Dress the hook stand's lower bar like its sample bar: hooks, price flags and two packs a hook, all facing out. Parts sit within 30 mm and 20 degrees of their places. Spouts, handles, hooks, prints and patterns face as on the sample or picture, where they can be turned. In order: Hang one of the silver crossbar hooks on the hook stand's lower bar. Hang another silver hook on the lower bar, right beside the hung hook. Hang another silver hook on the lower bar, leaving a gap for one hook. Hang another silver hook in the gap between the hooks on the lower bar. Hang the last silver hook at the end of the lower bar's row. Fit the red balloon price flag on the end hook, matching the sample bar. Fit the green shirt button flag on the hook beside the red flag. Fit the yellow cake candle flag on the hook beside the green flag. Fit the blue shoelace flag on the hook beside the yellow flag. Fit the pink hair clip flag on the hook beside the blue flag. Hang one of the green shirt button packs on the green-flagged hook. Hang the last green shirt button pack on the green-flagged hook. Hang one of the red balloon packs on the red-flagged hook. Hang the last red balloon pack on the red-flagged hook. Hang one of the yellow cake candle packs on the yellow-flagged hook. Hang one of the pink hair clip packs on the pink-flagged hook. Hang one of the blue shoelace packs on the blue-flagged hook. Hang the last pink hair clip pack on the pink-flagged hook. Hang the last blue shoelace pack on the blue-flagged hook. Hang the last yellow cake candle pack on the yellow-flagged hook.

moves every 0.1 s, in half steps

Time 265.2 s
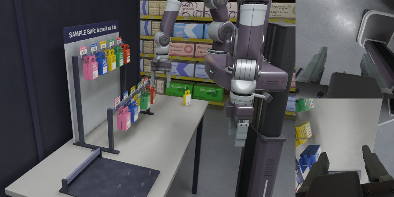C520 R520600568500600499597500474066e547479577 L572604438500600500501500600066e579480457

R552520612500576498500
R546528613500566500500
R546534613502562500500
R546536613502560498500
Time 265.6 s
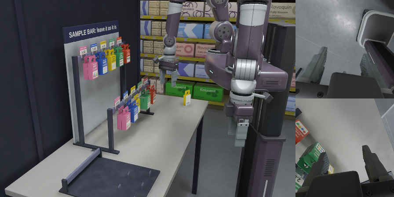C520 R530605591499600499571500430066e546480592 L572604438500600500501500600066e579480457

R548536613502558498500
R548536613502558500500e511532593 Le500500498
R548538611500558500500
R551538610500556500500
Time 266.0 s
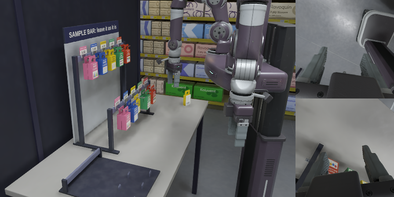C520 R539613615500600500534500406066e548487612 L572604438500600500501500600066e579480457

R551540610500556500500
R551542608500556502500
R551542606502556502500
R553542606502554500500e536540601
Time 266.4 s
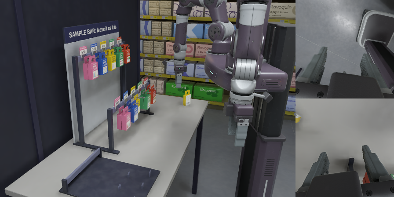C520 R549622639500600499493499400066e557496631 L572604439500600500501500600066e579480457

R553542606502554500500e529540608 Le501500504
R553544606502554500500e533542603 Le502502511
R554546604502554500500
R552542602502552500500
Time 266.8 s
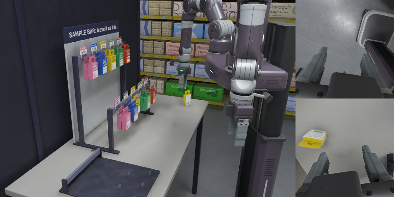C520 R559630662499600499454499411066e565505651 L572604439500600500501500600066e579480458

R548536591502546498500
R540528576502540498500
R528520553502528498500
R518512536502518498500
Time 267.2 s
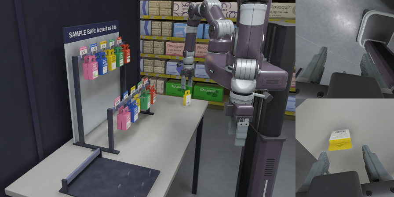C520 R567637678500600499431499428066e573513660 L572604439500600500501500600066e579480458

R509504518
R503500505502502500500
hold
hold
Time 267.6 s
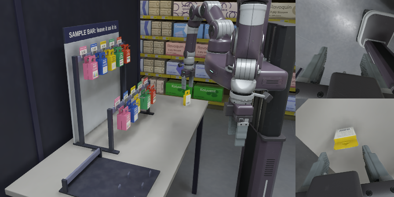C520 R568638680500600500428499431066e574515661 L572604439500600500501500600066e579480458

R500498500
hold
R500502498
R499510492
R499522492500500498497
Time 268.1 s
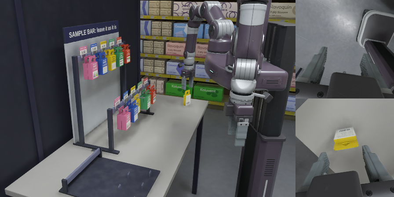C520 R568639680500600500428500430066e574515661 L572604439500600500501500600066e579480458

R499534494
R499538496502500500497
R500540498
R500536498500500500497
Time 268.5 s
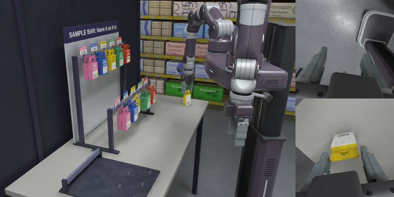C520 R568647679500600500428500430060e573523662 L572604439500600500501500600066e579480458

R500528498
R500516500500500500497
hold
R500498498502500500497
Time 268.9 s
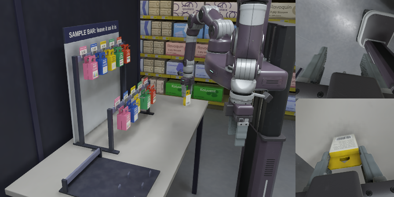C520 R568652679501600499428500430054e573527663 L572604439500600500501500600066e579480458

hold
R500498498500500500497
hold
hold
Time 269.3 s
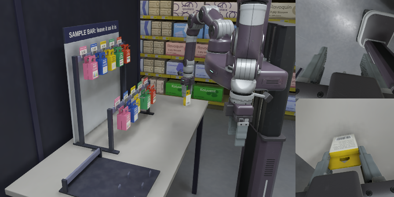C520 R568651679500600500428500431052e573527662 L572604439500600500501500600066e579480458

R500498500500500500496
R500496500500500500508
R498484498
R495468493500496500500
R484452477500488500500
